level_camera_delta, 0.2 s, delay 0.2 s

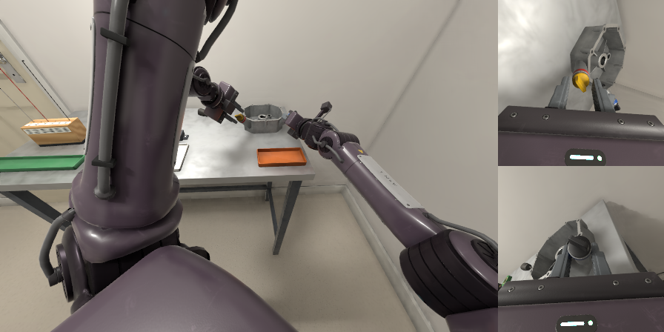R 154 323 608, -23 24 94, 80 59 5, 29. L -43 286 566, 45 70 55, 54 -71 46, 34. Camera 387, 0 69 72, 100 0 0

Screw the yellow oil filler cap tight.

R500500500500500500472 L500500500471455465466
